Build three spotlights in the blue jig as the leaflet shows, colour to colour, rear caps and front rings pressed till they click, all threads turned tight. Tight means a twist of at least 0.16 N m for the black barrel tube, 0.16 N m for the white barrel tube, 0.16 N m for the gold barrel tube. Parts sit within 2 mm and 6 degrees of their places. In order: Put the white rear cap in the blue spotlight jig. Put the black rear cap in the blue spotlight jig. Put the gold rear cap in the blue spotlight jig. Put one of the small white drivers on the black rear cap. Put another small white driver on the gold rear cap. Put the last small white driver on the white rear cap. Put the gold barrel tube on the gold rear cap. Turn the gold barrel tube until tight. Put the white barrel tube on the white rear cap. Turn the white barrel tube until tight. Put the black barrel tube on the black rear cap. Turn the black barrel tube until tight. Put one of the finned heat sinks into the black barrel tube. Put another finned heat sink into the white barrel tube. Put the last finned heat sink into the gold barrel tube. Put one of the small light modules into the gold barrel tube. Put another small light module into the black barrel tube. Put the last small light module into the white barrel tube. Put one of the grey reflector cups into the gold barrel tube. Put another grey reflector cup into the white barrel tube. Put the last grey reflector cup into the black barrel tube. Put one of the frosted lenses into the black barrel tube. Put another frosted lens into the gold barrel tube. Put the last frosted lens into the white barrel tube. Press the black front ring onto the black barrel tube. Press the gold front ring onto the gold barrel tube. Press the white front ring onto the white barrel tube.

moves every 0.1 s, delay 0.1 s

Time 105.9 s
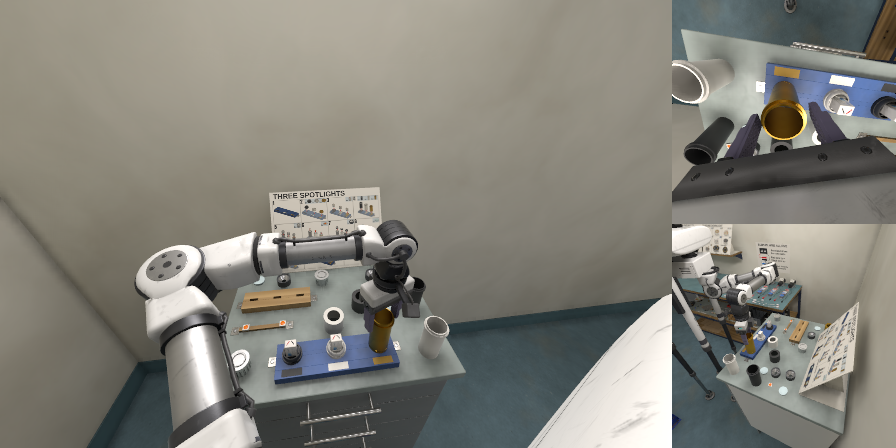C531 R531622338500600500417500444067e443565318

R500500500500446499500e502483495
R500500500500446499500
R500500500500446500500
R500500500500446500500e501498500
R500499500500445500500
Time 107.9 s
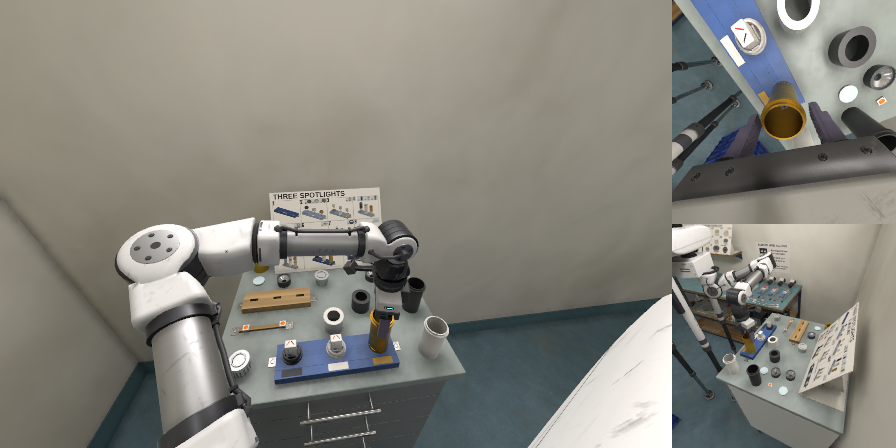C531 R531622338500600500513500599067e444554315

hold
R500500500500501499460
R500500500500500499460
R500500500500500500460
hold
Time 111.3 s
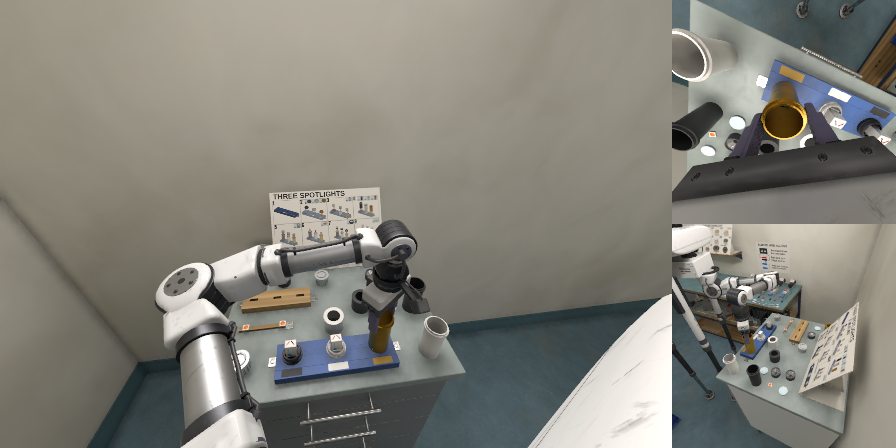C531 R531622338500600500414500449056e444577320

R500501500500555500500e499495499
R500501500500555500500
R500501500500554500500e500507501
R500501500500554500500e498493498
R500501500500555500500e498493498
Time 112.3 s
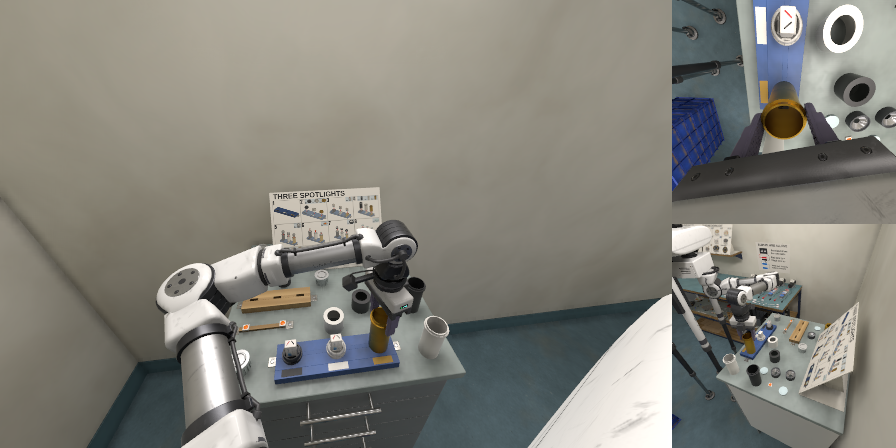C531 R531622338500600500463500593056e444578321

hold
R500501500500500500511
hold
hold
hold
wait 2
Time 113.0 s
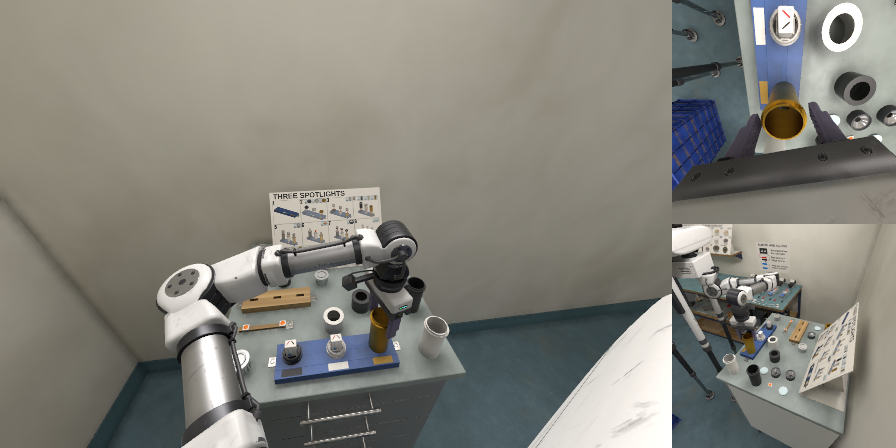C531 R531622338500600500464500593067e444578321

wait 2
R500500500500477500500
R500500500500454500500e498491498
R500499500500447500500
R500499500500447500500e497488497
R500500500500446500500
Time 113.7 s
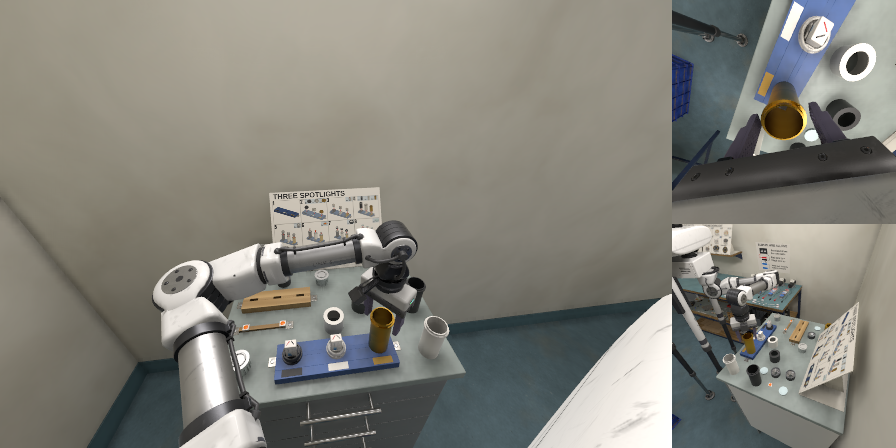C531 R531622338500600500421500561067e444575320

R500500500500446500500e499487497
R500500500500446499500
R500500500500446500500e498486496
R500500500500446500500
R500500500500446500500e500484496
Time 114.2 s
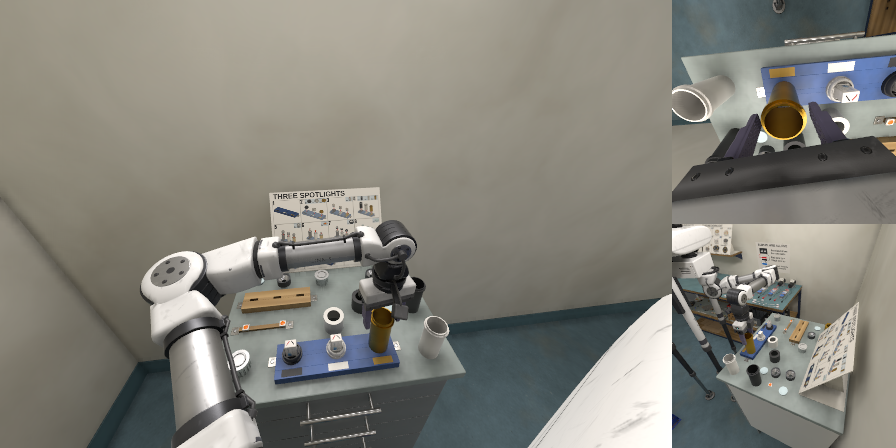C531 R531622338500600500411500455067e443567318

R500500500500446500500
R500500500500450500500e501485496
R500500500500469500500
hold
R500500500500499500500
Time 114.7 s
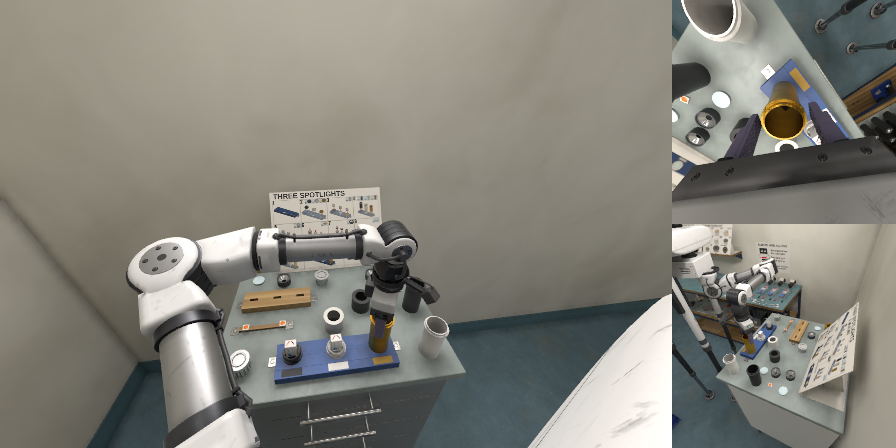C531 R531622338500600500468500405067e443561317

hold
R500500500500500500460
R500500500500500500460
R500500500500500500460
R500500500500500500460
R500500500500500500490
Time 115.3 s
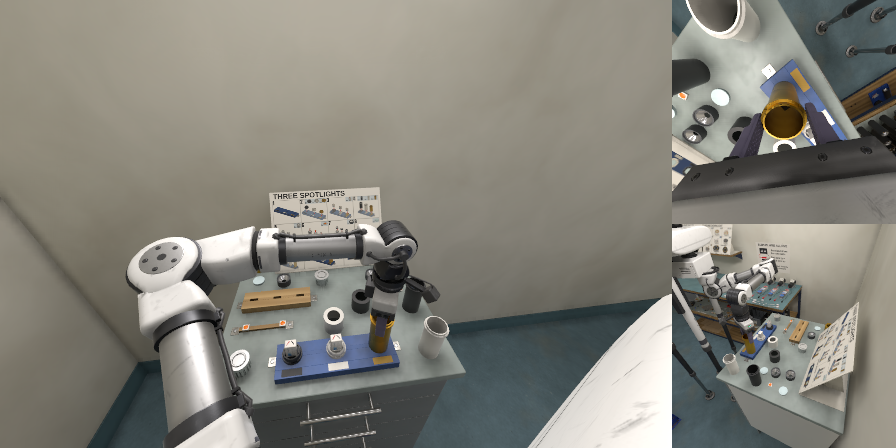C531 R531622338500600500469500405056e443561317

R500500500500500500490
R500500500500500500490
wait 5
R500500500500522500500
R500500500500543500500e499511503
R500500500500550500500
R500500500500551500500e498514503
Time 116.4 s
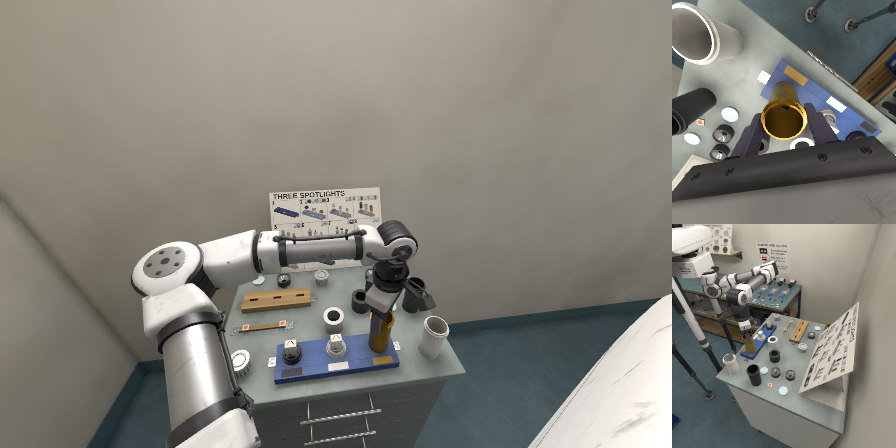C531 R531622338500600500433500425056e443564317

R500500500500551500500
R500500500500551500500e500513503
R500500500500551500500
R500500500500551500500e501513503
R500500500500551500500
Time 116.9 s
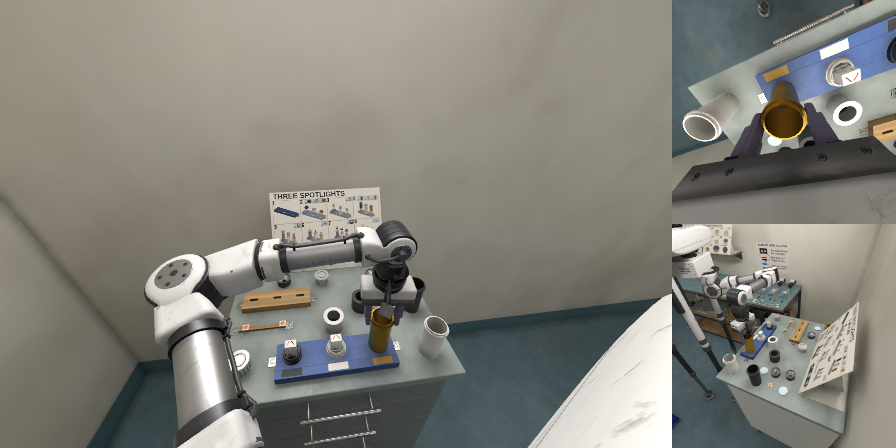C531 R531622338500600500402500522056e443573320

R499500500500549500500e502509502
R499500500500537500500
R499500500500523501500
R500500500500512501500
hold
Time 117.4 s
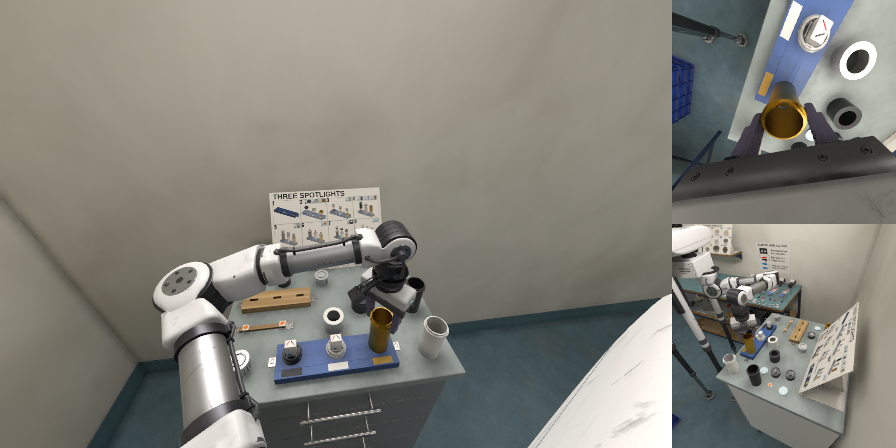C531 R531622338500600500430500571056e444577320

hold
R499500500500501500515
hold
hold
hold
hold
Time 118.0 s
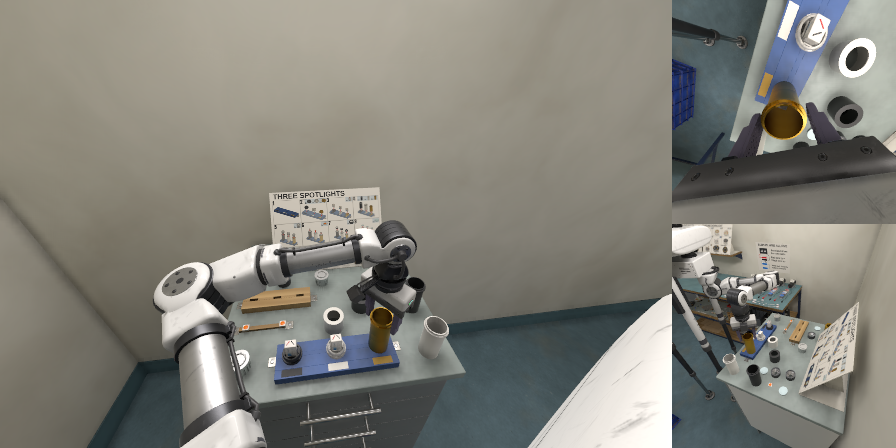C531 R531622338500600500431500572071e444577320

hold
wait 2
R501488500
R502476499500498500500e503485500
R508472499500491500500e510479503
R516475500500483500500e515479506
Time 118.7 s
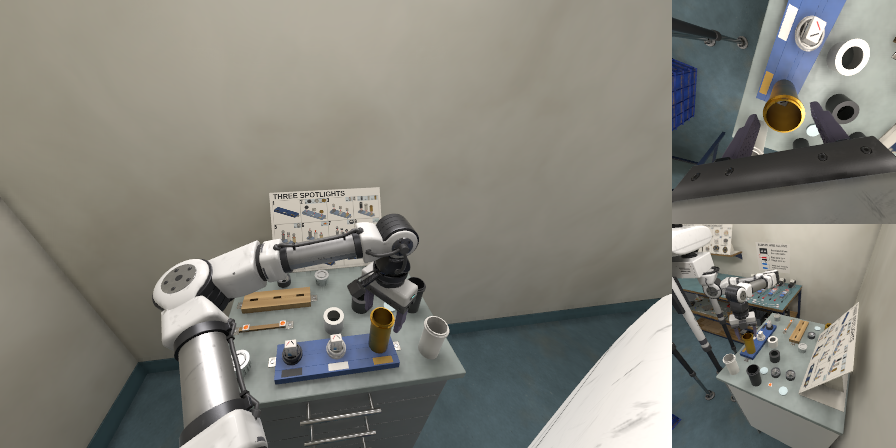C531 R532617338500600500431500572071e444574320

R521486500500474500500e519482508
R523497500500466500500e519485508
R522501500500463500500e519486507
R520502499500463500500e517486505
R519502499500463499500e515488504
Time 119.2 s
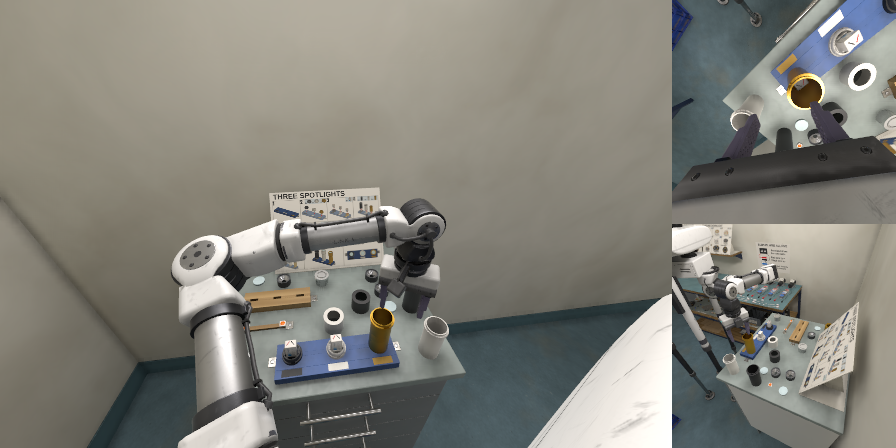C531 R542611338500600500404500528071e454564324

R519502500500463499500e514487503
R519502500500463500500e516486503
R519502500500463500500e518487503
R520501500500464500500e518488503
R521502499500464500500e519491504
